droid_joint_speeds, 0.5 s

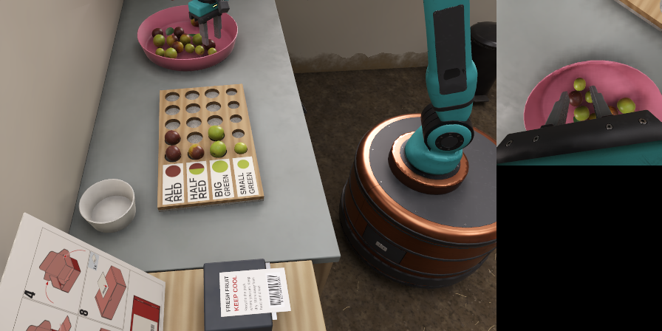R joints 11 17 88 0 75 34, 805 -140 71, 0 0 -100, 70 72 -1, 39. Camera 703 902 721, -1 -64 -77, -100 1 0

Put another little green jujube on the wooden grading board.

[0.00, 0.03, 0.10, 0.00, -0.13, 0.00, 0.67]
